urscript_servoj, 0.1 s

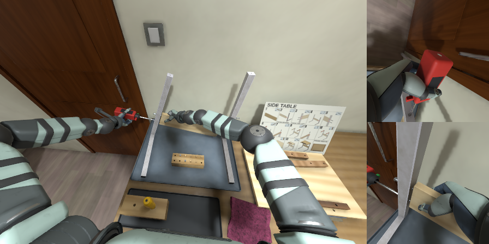R joints 88 2 73 60 19 3 -17, 622 161 163, -10 72 -68, 99 9 -5, 9, tips 13 28 105, 18 49 105, 9 50 105, -10 51 103. L joints 128 55 16 101 0 18 99, 623 375 202, 96 -29 0, -9 -29 95, 33, tips 13 -11 106, 22 -55 107, 3 -59 106, -11 -60 103. Torso joints 709. Base. Head 6 48. Camera 133 11 700, 67 6 -74, 10 -100 0
servoj([1.5319, 0.0417, 1.2698, 1.0502, 0.3370, 0.0555, -0.2951]) # right
rq_move(226) # right
set_thumb([0.013, 0.028, 0.105]) # right
set_index([0.018, 0.049, 0.105]) # right
set_middle([0.009, 0.050, 0.105]) # right
set_ring([-0.010, 0.051, 0.103]) # right
servoj([2.2292, 0.9577, 0.2716, 1.7553, -0.0075, 0.3127, 1.7365]) # left
rq_move(150) # left
set_thumb([0.013, -0.011, 0.106]) # left
set_index([0.022, -0.055, 0.107]) # left
set_middle([0.003, -0.059, 0.106]) # left
set_ring([-0.011, -0.060, 0.103]) # left
set_torso([0.709])
set_base([0.000, 0.000, 0.0000])
set_head([0.0968, 0.8346])

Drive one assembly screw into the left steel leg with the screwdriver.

servoj([1.5287, 0.0364, 1.2727, 1.0475, 0.3356, 0.0591, -0.2888]) # right
rq_move(255) # right
set_thumb([0.022, 0.075, 0.069]) # right
set_index([0.016, 0.022, 0.088]) # right
set_middle([0.004, 0.032, 0.095]) # right
set_ring([-0.009, 0.041, 0.099]) # right
servoj([2.2229, 0.9449, 0.2809, 1.7621, -0.0009, 0.3242, 1.7485]) # left
rq_move(197) # left
set_thumb([0.011, -0.029, 0.104]) # left
set_index([0.019, -0.041, 0.104]) # left
set_middle([0.003, -0.055, 0.105]) # left
set_ring([-0.010, -0.053, 0.102]) # left
set_base([0.000, 0.000, -0.0004])
